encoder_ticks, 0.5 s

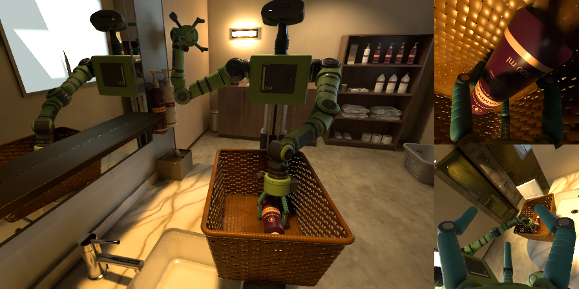R joints 30 57 52 125 -66 88 13, 337 -310 1400, 72 69 -7, 68 -72 -15, 102. L joints 64 -1 -78 38 -123 70 -68, 612 37 831, 18 2 -98, -93 33 -17, 81. Torso joints 798. Camera 1227 17 1357, -88 -25 -40, -27 96 -1
2386,2692,2635,3472,1297,3050,2198,102,2779,2040,1164,2478,644,2840,1269,81,798

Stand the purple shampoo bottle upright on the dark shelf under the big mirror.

2329,2506,2664,3581,1256,3064,2061,102,2808,2155,1236,2705,689,2929,1243,73,798
